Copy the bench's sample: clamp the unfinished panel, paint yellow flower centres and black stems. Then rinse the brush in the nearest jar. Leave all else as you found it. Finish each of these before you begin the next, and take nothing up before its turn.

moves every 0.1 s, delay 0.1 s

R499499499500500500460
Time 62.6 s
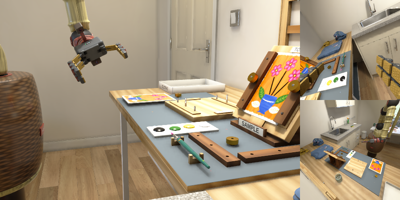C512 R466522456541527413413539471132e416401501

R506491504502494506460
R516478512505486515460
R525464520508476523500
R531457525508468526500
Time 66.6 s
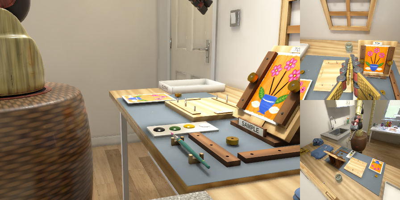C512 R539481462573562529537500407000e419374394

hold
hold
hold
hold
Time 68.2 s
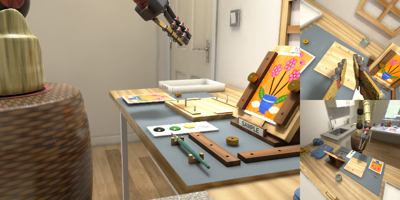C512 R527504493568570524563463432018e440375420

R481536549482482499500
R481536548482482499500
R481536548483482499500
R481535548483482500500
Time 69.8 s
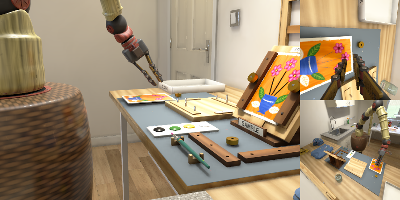C512 R506546548555582515579443522018e448406476

R500496498
hold
R500497498
hold
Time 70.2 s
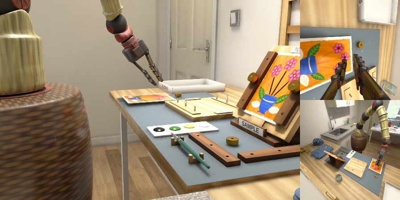C512 R506546548555582515579443521018e448405475

hold
R500509497
R500519496
R500525496
R500522497501500500500
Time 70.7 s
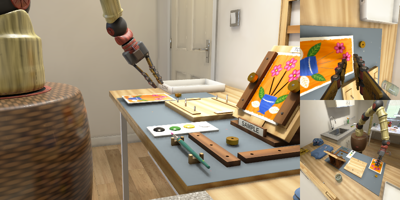C512 R506550547555582514579443521018e449408477

R500518497
R498514497
R489508495
R479503493
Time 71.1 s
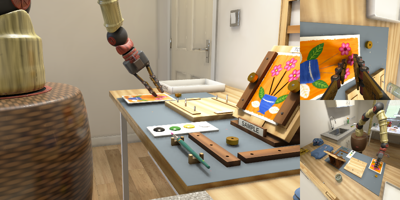C512 R507558547555582515579443521018e450413481

R473499492
R473499492
R474498492
R476499492
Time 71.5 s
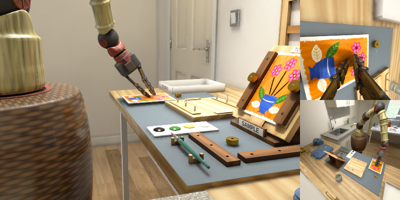C512 R498559545555582515579443521017e445412481

R484499494
R493497496500500500500
R497485497502498498500
R494473496505494496500
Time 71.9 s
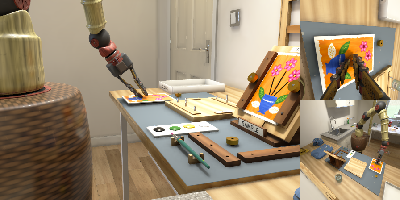C512 R490559542556582515579442521017e441410480

R485470493509490492500
R476476489511487488500
R469481488513484485500
R465482488515483482500
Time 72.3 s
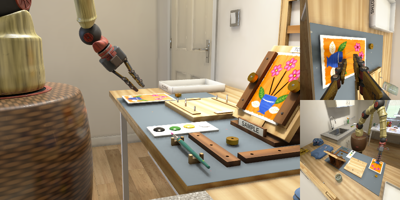C512 R485550540561573531570432524018e435404473

R463483487516483480500
R461483486516484478500
R461481486516486476500
R461481485517487475500
